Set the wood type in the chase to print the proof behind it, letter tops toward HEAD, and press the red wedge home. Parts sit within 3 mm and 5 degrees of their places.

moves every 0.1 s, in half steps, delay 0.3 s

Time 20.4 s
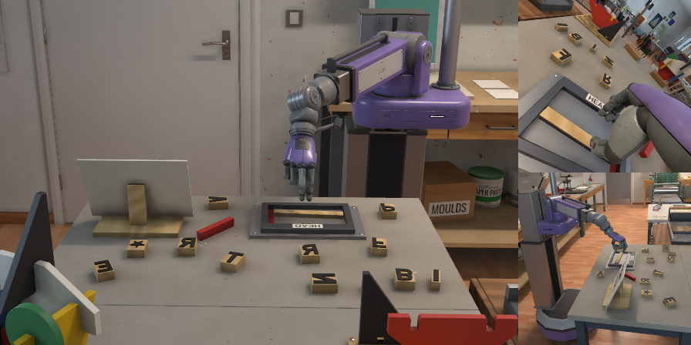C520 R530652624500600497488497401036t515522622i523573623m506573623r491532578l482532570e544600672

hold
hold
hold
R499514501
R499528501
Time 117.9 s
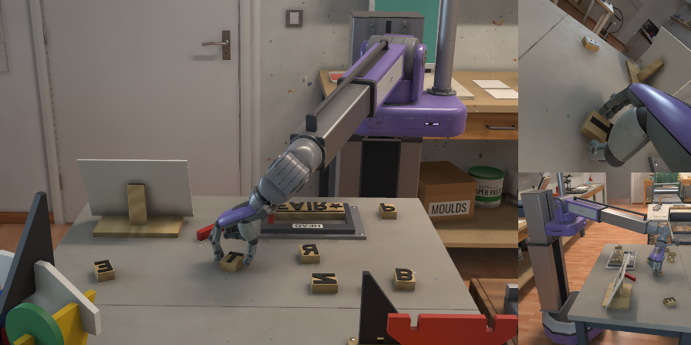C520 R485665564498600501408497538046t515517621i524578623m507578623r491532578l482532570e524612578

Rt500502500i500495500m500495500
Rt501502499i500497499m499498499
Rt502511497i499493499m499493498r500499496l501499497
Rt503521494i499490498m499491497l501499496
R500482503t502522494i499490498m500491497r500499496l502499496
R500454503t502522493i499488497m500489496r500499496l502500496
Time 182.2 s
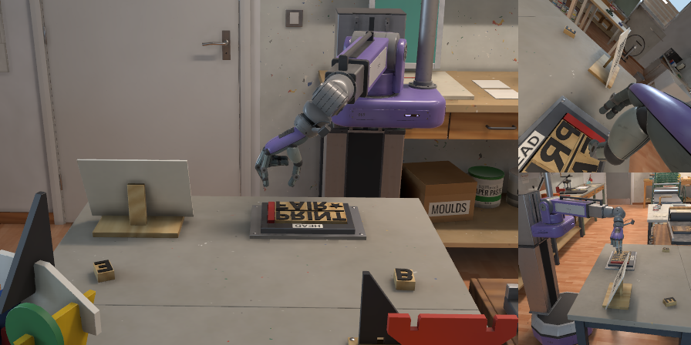C520 R511644620498600500400498503046t515517622i524577623m506578623r492531578l481532570e549593647

hold
hold
hold
hold
hold
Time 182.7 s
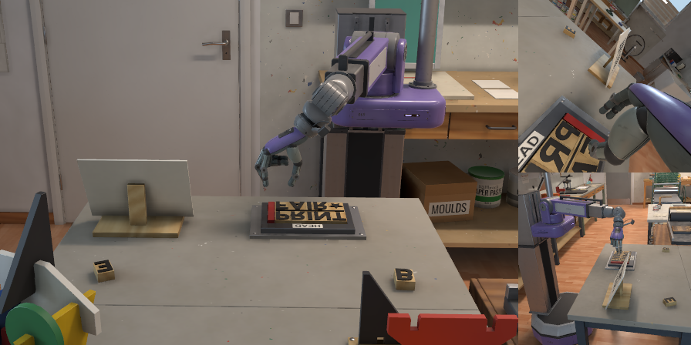C520 R511644620498600500400498503046t515517622i524577623m506578623r492531578l482532570e549593647

hold
hold
hold
hold
hold
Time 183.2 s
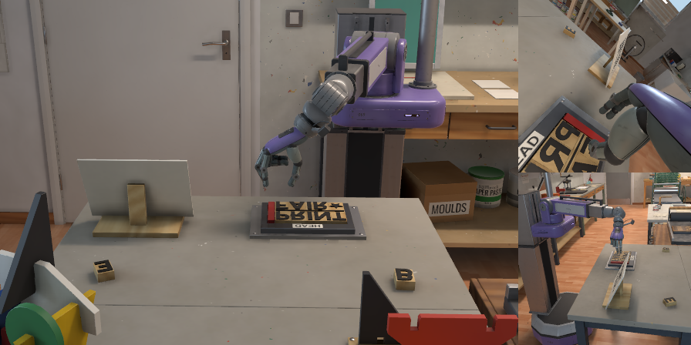C520 R511644620498600500400498503046t515517622i524577623m506578623r492531578l482532570e549593647

done
